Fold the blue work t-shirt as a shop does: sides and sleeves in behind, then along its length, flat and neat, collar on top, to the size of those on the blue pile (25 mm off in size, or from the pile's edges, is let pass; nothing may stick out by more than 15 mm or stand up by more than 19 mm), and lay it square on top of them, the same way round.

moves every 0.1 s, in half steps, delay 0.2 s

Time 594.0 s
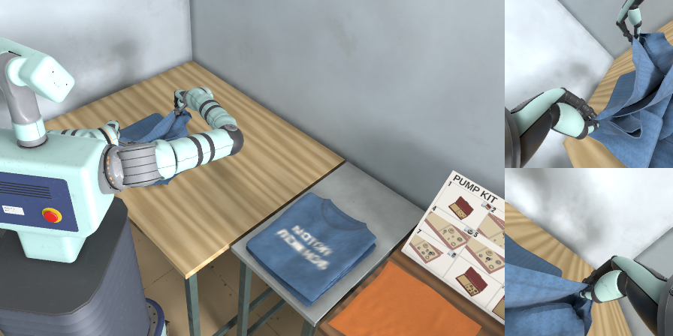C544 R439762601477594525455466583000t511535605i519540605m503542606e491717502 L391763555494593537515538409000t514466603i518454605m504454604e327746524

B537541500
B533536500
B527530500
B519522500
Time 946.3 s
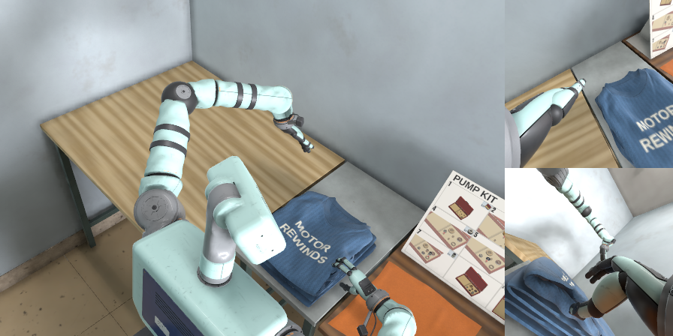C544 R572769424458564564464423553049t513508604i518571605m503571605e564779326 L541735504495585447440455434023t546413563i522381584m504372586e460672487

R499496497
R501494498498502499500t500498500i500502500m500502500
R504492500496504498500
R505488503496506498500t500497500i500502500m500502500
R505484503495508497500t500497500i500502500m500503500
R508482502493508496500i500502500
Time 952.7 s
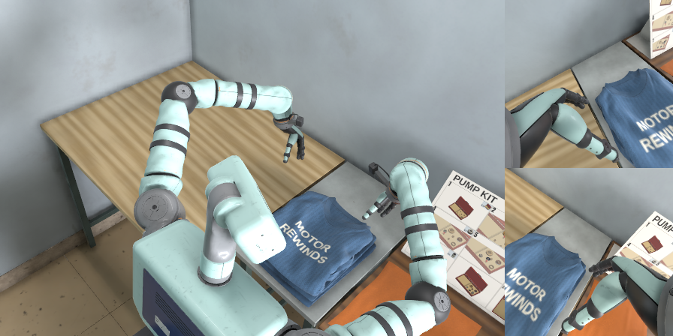C544 R593733449451586489567546559080t513489603i518589604m503589606e601714371 L541735504495585447440455434080t515510603i517410604m503410605e460672487

L495498496504504497500t500498501i500502501m500502500
L495498496504506497500
L496500498504506495500i500501501m500502500
L495502497506508492500t500498501
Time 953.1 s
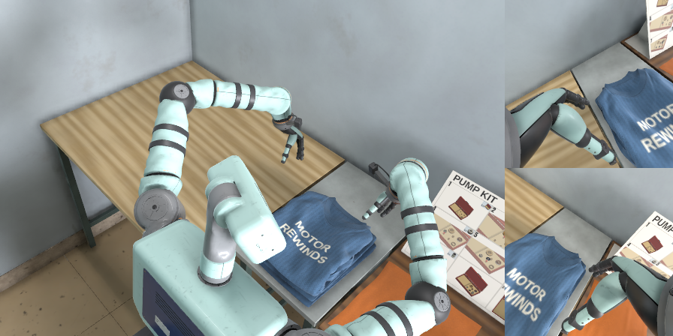C544 R593733449451586489567546559080t513489603i518589604m503589606e601714371 L541735504495586449437458435080t513509604i517413605m503412605e458673488

L493502496506510492500t500497501
L493502496508512493500t500495501
L493502496509512491500t500491502i500502501m500502500
L492504494510514489500t500499500i500501500m500503500
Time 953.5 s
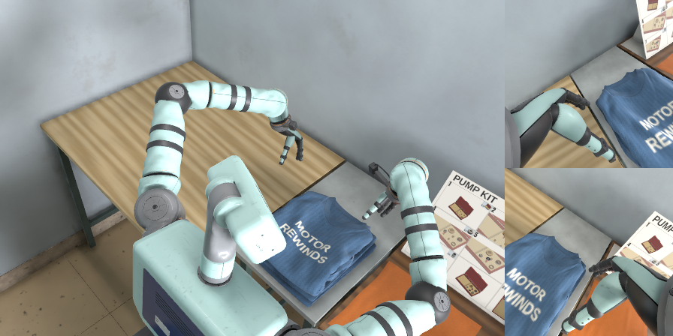C544 R593733449451586489567546559080t513489603i518589604m503589606e601714371 L540736504496588453431464437080t513507604i517416606m503413605e455673488

L492506494510516489500t500498500m500502500
L492506494511516487500t500503499i500497499
L489506495513516486500t500501500i500501500
L487508494513518486500t500498500m500502500
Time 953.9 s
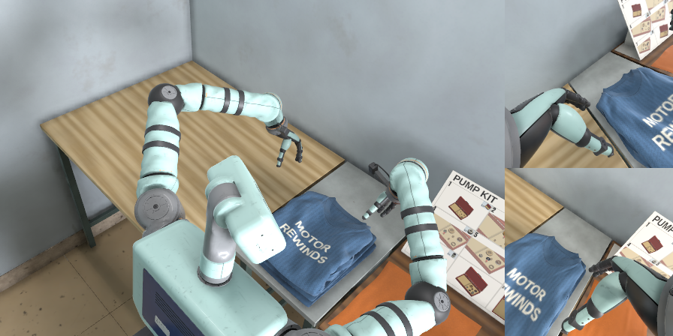C544 R593733449451586489567546559080t513489603i518589604m503589606e601714371 L538738503499592462420476444074t513503605i517417606m503416605e449676489

L488508492513518486500t499500500i500501500m500501500
L490510493513520486500i500501500m501500500
L490510493514522485500t500498500i500502500m500501500
L488512492514520485500t500501500i500500499
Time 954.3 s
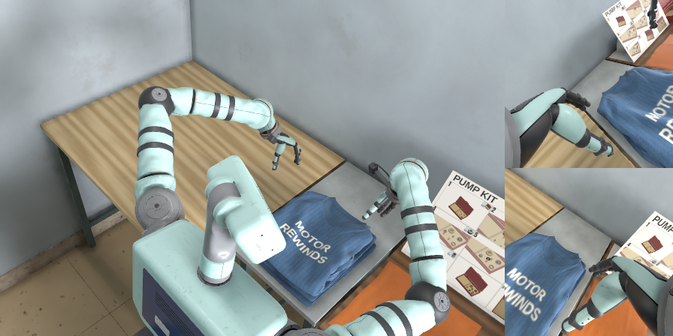C544 R593733449451586489567546559080t513489603i518589604m503589606e601714371 L536741503504596472411491455073t513503605i517418606m503417605e443679489

L487514489515520483500t500497500i500503500m500505500
L489514490515522483500i501503500
L489514490515524483500t500498499i500504500m500505500
L489514490515524483500t500498499i500503500
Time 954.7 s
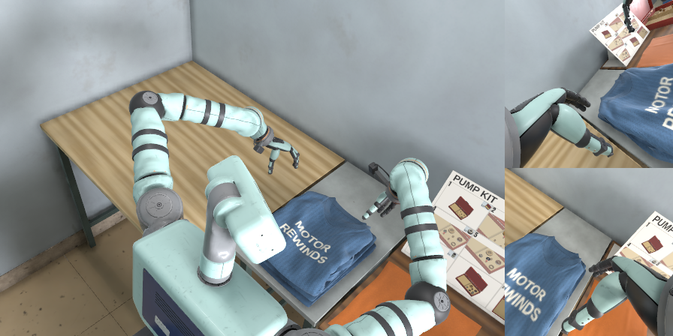C544 R593733449451586489567546559080t513489603i518589604m503589606e601714371 L534745502513598482405507470068t513501605i517421606m504420605e437683489

L490516488515524483500t500498500i500503500m500503500
L491516487513522482500i500501500m500501500
L491516487510522480500t500493501i500504500m500503500
L490518488504522478500t500501500i500499500m499500500
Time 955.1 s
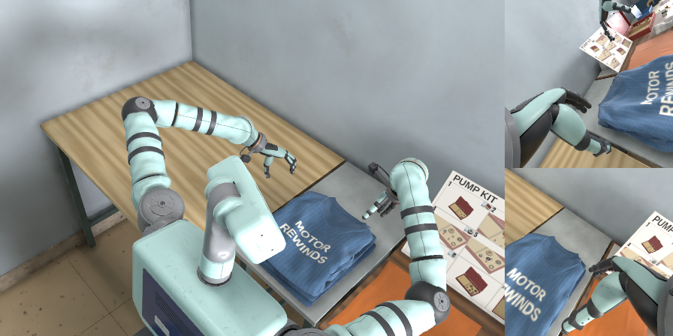C544 R593733449451586489567546559080t513489603i518589604m503589606e601714371 L532749500524597490403523490062t513498605i518424606m504424605e431688489

L490518488503524477500t500497500i500502500m500502500
L489518490501524476500t500503499i500500499m500501500
L490518488501522476500t500501500i500500499e482570500
L493518488501520476500t500496500i500503500m500503500e481582497
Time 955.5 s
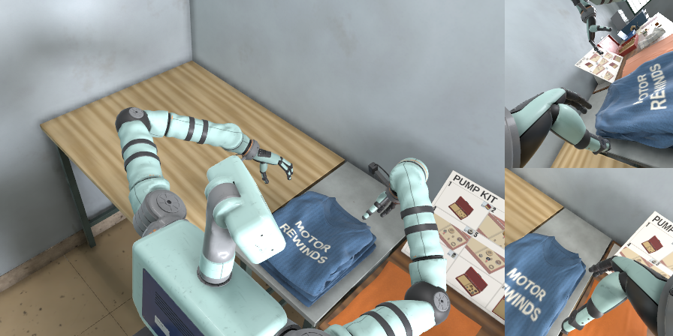C544 R593733449451586489567545559080t513489603i518589604m503589606e601714371 L530753498538592487408539507058t513496605i518426605m503425605e426699489

L493518488500522478500t500500499i500501500m500500499e483590494
L490520488500520478500t500496500i500504501m500501500e487594489
L492522489499518479500t500501500i500499500e495594487
L492522489499518479500t500499500i500499500e503588484
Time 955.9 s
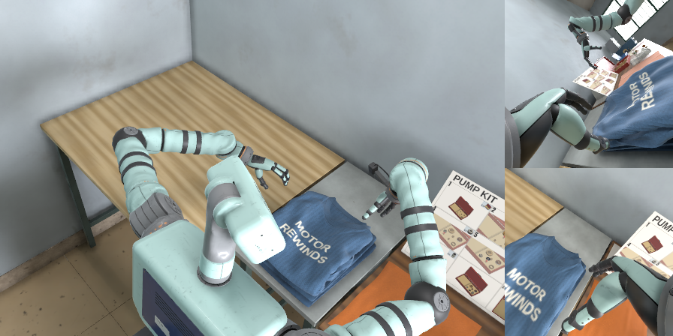C544 R593733449451586489567545559080t513489603i518589604m503589606e601714371 L529757496549585481417553519055t513495605i517427605m503427605e422712488

L492522489501518480500t500501500i500499500e509582482
L495520488499516484500t500499500e513574482
L497520487498516486500m500501500e520568483
L499520488497516487500t500496500i500503500e526560484
